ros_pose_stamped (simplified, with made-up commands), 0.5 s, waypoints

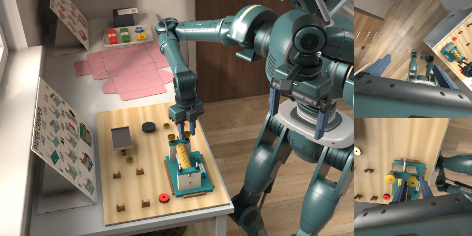R 313 -256 129, 0 1 -100, -99 16 0, 32. L 405 217 478, 0 0 -100, 0 -100 0, 110. Base. Camera 1103 657 1065, -51 -63 -58, -75 66 -4
right_pose: {position: {x: 0.3131, y: -0.2560, z: 0.1294}, orientation: {x: -0.650, y: 0.760, z: 0.003, w: 0.003}}
right_gripper: {position: 0.0323}
left_pose: {position: {x: 0.4048, y: 0.2175, z: 0.4778}, orientation: {x: 1.000, y: 0.001, z: 0.000, w: 0.000}}
left_gripper: {position: 0.1100}
base: {forward: 0.0000, left: 0.0000, turn_left: 0.000}

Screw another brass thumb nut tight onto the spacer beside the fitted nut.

right_pose: {position: {x: 0.3121, y: -0.2563, z: 0.1289}, orientation: {x: -0.945, y: 0.327, z: 0.004, w: 0.001}}
left_pose: {position: {x: 0.4049, y: 0.2175, z: 0.4778}, orientation: {x: 1.000, y: 0.001, z: 0.000, w: 0.000}}
base: {forward: -0.0002, left: -0.0001, turn_left: 0.000}
